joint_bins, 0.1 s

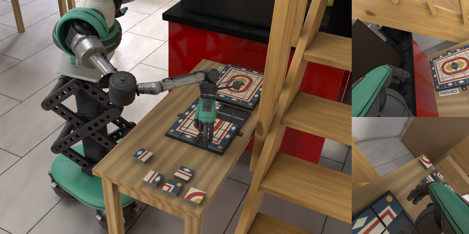R joints 73 46 -68 83 44 -107 120, 567 -346 67, 1 9 -100, -1 -100 -9, 62, tips 15 8 125, 23 85 126, 6 85 126, -10 40 62, -22 40 56. L joints 84 61 -33 114 72 -107 39, 479 276 382, 0 0 -100, -100 0 0, 96, tips 15 12 123, 21 -106 124, 4 -106 125, -13 -107 122, -28 -104 102. Torso joints 211. Camera 625 -1619 1081, -12 79 -60, 99 15 1

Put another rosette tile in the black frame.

125 147 127 135 127 152 101 166 128 128 128 128 128 128 128 128 128 128 128 129 128 128 129 128 128 128 128 128 128 128 255 128 128 128 128 128 128 128 128 128 128 128 128 128 128 128 128
